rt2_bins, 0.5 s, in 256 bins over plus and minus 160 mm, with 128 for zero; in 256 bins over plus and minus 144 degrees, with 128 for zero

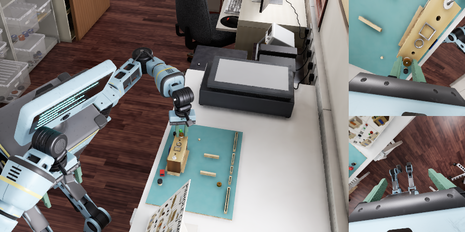R 340 -133 334, 0 0 -100, 0 -100 0, 110. L 325 491 110, 0 0 -100, -72 -69 0, 26. Base. Camera 1047 -508 1257, -46 61 -65, 79 62 1

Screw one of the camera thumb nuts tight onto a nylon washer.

0 128 128 128 128 128 128 0 128 128 128 128 128 135 196 128 128 128
